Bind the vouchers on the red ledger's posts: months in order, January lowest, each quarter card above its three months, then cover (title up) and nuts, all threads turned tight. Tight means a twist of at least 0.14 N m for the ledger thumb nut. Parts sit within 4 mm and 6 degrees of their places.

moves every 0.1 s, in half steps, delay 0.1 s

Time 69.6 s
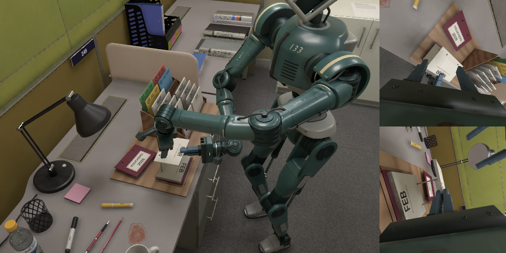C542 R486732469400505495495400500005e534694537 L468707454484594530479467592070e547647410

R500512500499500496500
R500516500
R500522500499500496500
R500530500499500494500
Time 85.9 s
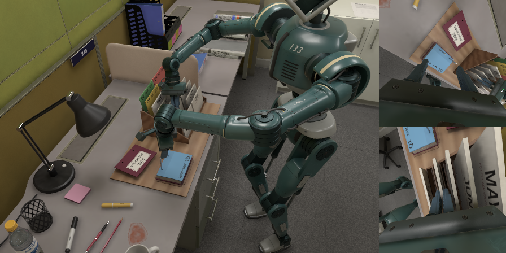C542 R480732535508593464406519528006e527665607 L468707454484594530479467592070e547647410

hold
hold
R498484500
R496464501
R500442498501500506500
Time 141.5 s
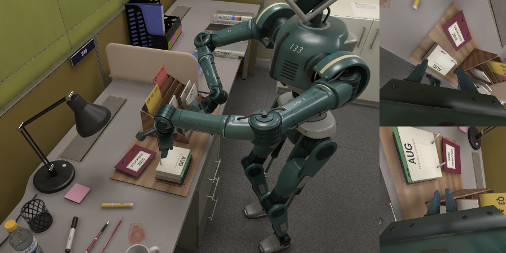C542 R487729502435575487425438521013e514667580 L468707454484594530479467592070e547647410

R478480555489500464500
R476480555489502464500
R474482556489502464500
R474480556489500464500
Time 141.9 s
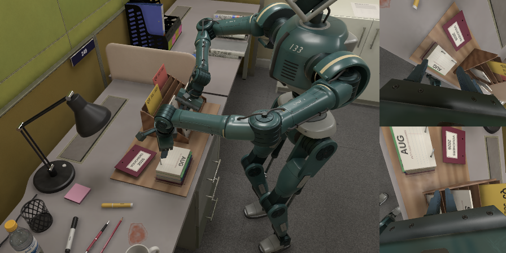C542 R482725514457588480411463526013e517658596 L468707454484594530479467592070e547647410

R475480558489500464500
R473478558489500464500
R472480556489500464500
R474482554490500465500e504488509
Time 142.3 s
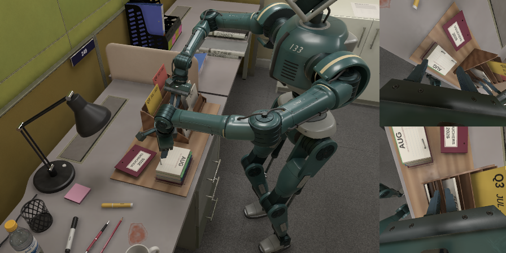C542 R476721526482594473405490529013e521652605 L468707454484594530479467592070e547647410

R477488551491500469500e501490504
R487498538493500479500
R492504525495500487500
R497506513
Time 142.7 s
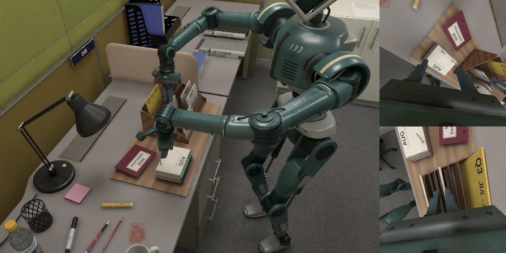C542 R472718536502594466405512529013e522651607 L468707453484594530479467592070e547647410

hold
hold
hold
R503514497
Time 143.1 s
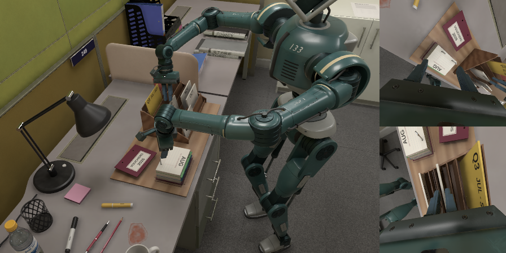C542 R471719538504594465405515529013e522651607 L468707453484594530479467592070e547647410

R505528497
R509538496500500498500
R510538498499500496500
R508532498499500494500
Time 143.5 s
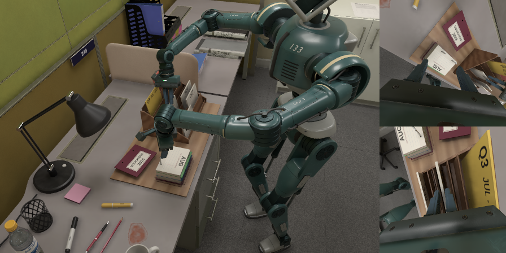C542 R473725537505594465406516529013e522653606 L468707454484594530479467592070e547647410

R505522497
R504512499500500498500
hold
hold
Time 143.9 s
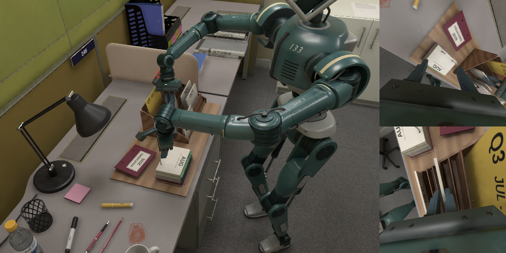C542 R474729537508593464406519528013e522656605 L468707454484594530479467592070e547647410

R500500500500500500487
hold
hold
hold
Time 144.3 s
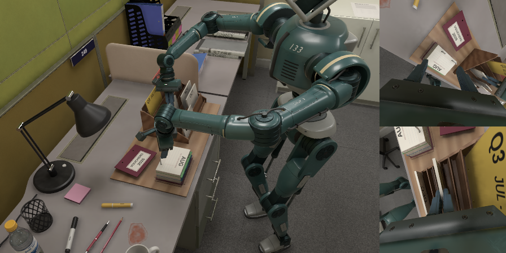C542 R474729537508593464406519528006e522656605 L468707453484594530479467592070e547647410

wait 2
R496484501
R494464501
R499442496501500504500
R510432489504500509500
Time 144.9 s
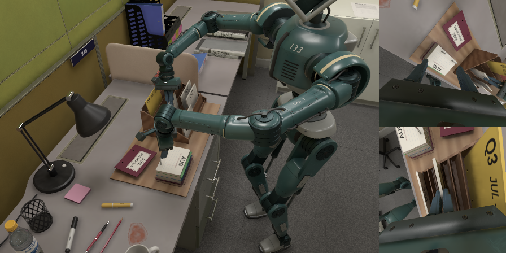C542 R473726537508593464406519528005e522655606 L468707454484594530479467592070e547647410

R521440476507500519500
R531458466509500527500e505472513
R528474454510500533500
R518484448510500535500
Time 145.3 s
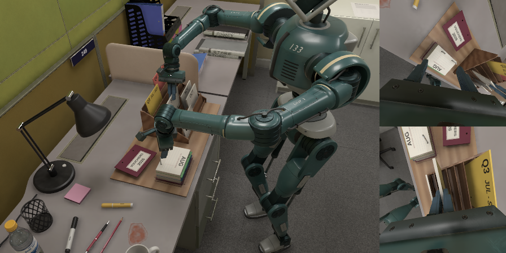C542 R477714533495595469404505529005e523649609 L468707454484594530479467592070e547647410

R515490445510498535500
R515492445510498535500
R514492447511500536500
R512496448511500536500
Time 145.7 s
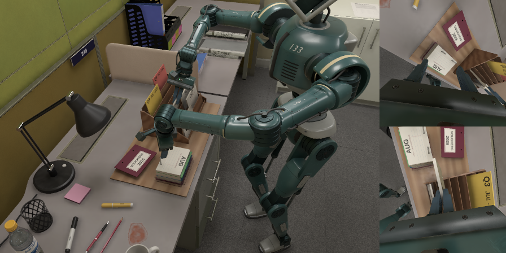C542 R481711521471593476407477527005e520648605 L468707454484594530479467592070e547647410

R512502446511500536500
R510506448511500536500
R510508448509500537500
R508512449511500536500e475522422
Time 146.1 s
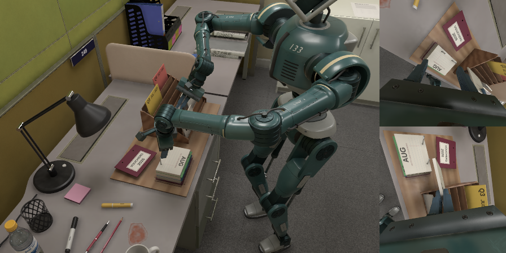C542 R483711510446583484416451524005e514652593 L468707453484594530479467592070e547647410

R508514447511500536500
R508516447511500536500
R508520449511498536500
R504522450511498536500
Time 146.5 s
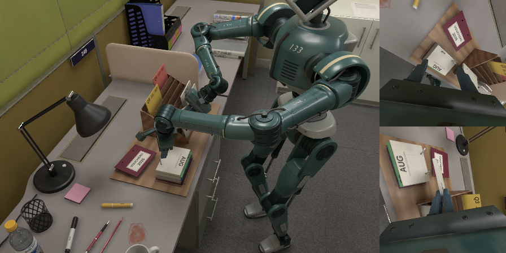C542 R485714498426566489433428520005e510658575 L468707453484594530479467592070e547647410

R502524450511500536500
R502526450511500536500
R500528451511500536500
R500530451511500536500e526534413
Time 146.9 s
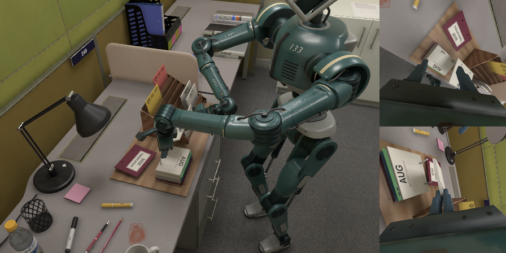C542 R486719488411544493455411513005e511666556 L468707453484594530479467592070e547647410

R499530453511500536500
R498532451511500536500
R499534453509498531500
R498532457509498527500
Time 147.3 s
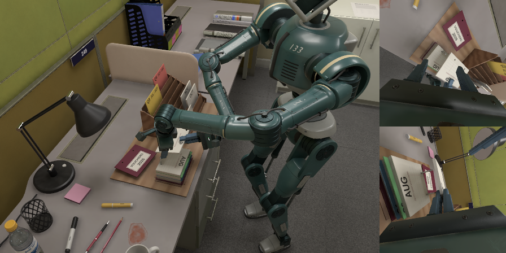C542 R485726477402518496482402505005e519675538 L468707453484594530479467592070e547647410

R497528470506500515500e543540467
R498522482503500505500e530532487
R499512494
hold
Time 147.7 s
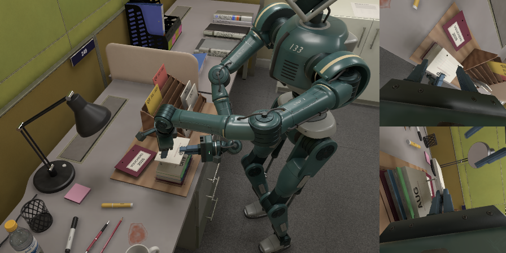C542 R485732470400505496495400501005e528683530 L468707453484594530479467592070e547647410

hold
hold
R498502500
R498506500500500498500e502508508
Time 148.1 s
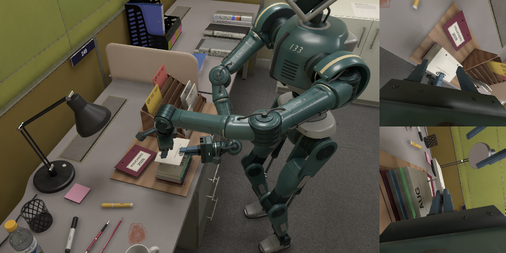C542 R485732469400505496495400500005e528683530 L468707454484594530479467592070e547647410

R500510500499500494500e505514511
R500516502499500494500e507514511
R500526502498500492500
R500534500497500488500
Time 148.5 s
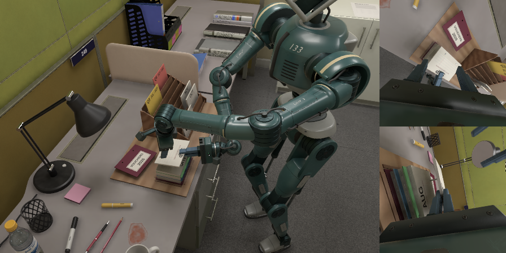C542 R485735470400509496491400501005e529686532 L468707454484594530479467592070e547647410

R500534500495500489500
R500528500496500491510
R500516500499500494508
R500506500
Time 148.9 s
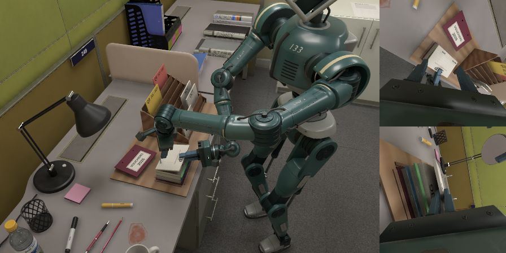C542 R485742470401517496483401504013e531688532 L468707453484594530479467592070e547647410

hold
hold
hold
R514498497
R530496497
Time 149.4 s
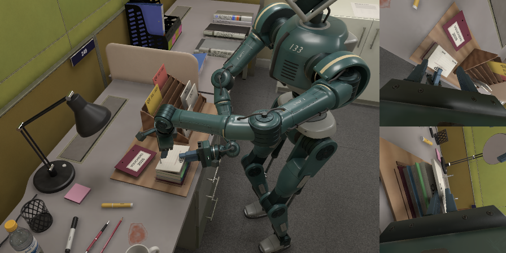C542 R485742470402517496483402504013e531688532 L468707453484594530479467592070e547647410

R544486504500500498500
R545474516499500494500
R526466533495500487500
R502464549493500479500e448468564
